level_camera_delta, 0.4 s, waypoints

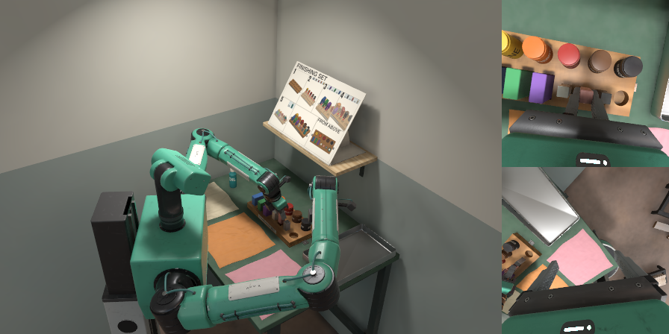R 226 1054 1203, 0 100 0, 5 0 -100, 110. L 119 1246 1567, 29 94 19, 53 0 -85, 22. Base. Camera 1321, -1 54 84, 100 1 0

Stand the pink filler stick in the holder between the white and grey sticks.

R500500500500500500500 L497508500500500500496 B500500500
